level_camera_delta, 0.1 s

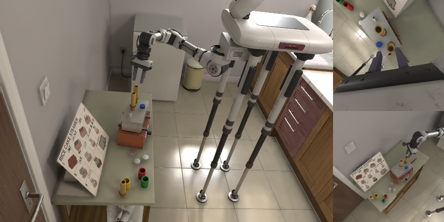R -65 766 1205, -12 96 -24, -89 0 45, 37. Base. Camera 1113, 8 62 78, 99 -12 0

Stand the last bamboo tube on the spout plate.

R506493456499501500508 B500500500
